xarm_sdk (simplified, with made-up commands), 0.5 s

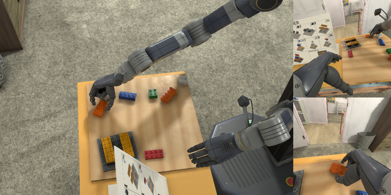R 684 -217 34, 33 34 -88, 72 -69 0, 28, tips 15 17 125, 15 76 126, 7 44 75, -10 40 66, -21 39 60. L 430 120 119, 0 -42 -91, -100 -1 0, 96, tips 15 12 123, 21 -106 124, 4 -106 125, -13 -107 122, -28 -104 102. Base. Camera 799 536 1103, -21 -55 -81, -93 37 0
right.set_servo_cartesian([684.3, -216.8, 34.2, 179.9, -28.1, 46.0])
right.set_gripper_position(244)
right.move_thumb(15.1, 17.4, 124.6)
right.move_index(15.2, 76.2, 125.5)
right.move_middle(6.6, 43.7, 74.6)
right.move_ring(-9.8, 39.9, 66.1)
right.move_little(-21.5, 39.3, 59.9)
left.set_servo_cartesian([430.2, 120.1, 119.1, 180.0, -25.1, -89.3])
left.set_gripper_position(850)
left.move_thumb(15.0, 12.0, 123.1)
left.move_index(21.1, -105.7, 124.2)
left.move_middle(4.0, -106.2, 125.3)
left.move_ring(-12.6, -106.9, 121.5)
left.move_little(-28.2, -104.4, 102.2)
base.move(0.0, 0.0, 0.0)

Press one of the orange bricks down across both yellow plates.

right.set_servo_cartesian([684.4, -217.2, 29.7, 179.9, -28.1, 46.0])
right.set_gripper_position(139)
right.move_thumb(15.3, 24.5, 124.0)
right.move_index(15.1, 68.0, 124.7)
right.move_middle(6.5, 43.7, 73.5)
right.move_ring(-9.7, 40.6, 66.1)
right.move_little(-20.6, 39.3, 58.8)
left.set_servo_cartesian([430.1, 120.1, 119.2, 180.0, -25.2, -89.3])
base.move(0.0, 0.1, 0.0)
